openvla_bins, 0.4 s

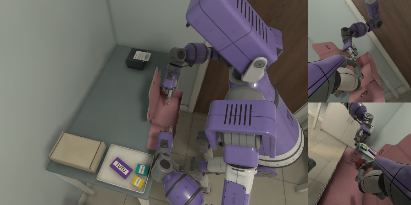R 86 -46 1067, -4 64 77, -39 70 -60, 0, tips 33 78 95, 29 110 121, 5 40 64, -10 38 58. L 64 179 936, 5 12 99, -9 99 -12, 0, tips 33 -78 94, 29 -110 121, 5 -40 64, -10 -38 59. Base. Camera 1670, -1 -56 -83

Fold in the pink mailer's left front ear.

119 171 153 140 125 115 0 128 128 128 128 128 128 128 128 128 128 128 128 167 162 130 125 124 125 0 128 128 128 128 128 128 128 128 128 128 128 128 128 128 128
